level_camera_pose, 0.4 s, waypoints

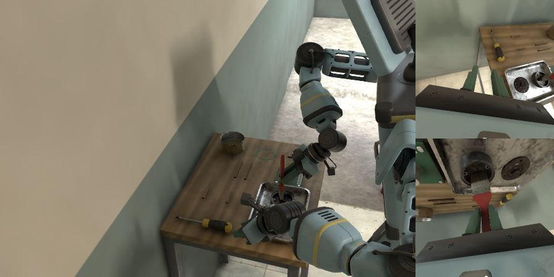R 195 932 1072, -71 70 0, 0 0 -100, 19. L 35 874 799, -51 70 49, 69 0 72, 30. Base. Camera 1053, -4 57 82, 100 7 0
R549733518429570500500500400019 L509718450449570549569500572030 B500500500

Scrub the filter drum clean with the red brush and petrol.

R549733518429570500500500400000
